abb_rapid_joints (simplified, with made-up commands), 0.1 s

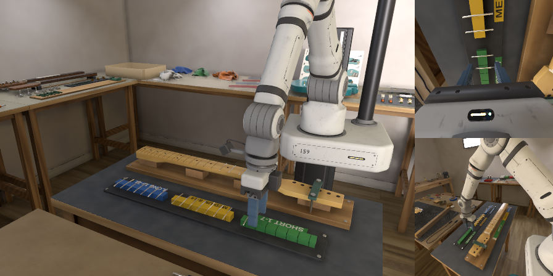R joints 14 38 108 0 33 -96, 561 -120 43, 1 0 -100, -99 14 -1, 50. Torso joints 542. Base. Camera 1168 -18 456, -88 -32 -35, -35 94 0
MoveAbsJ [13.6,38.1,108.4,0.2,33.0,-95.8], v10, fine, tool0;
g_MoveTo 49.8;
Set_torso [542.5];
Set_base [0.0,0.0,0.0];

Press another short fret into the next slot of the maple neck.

MoveAbsJ [16.8,33.8,110.9,-0.4,35.9,-98.5], v300, fine, tool0;
g_MoveTo 39.9;
Set_base [-0.1,0.0,0.0];
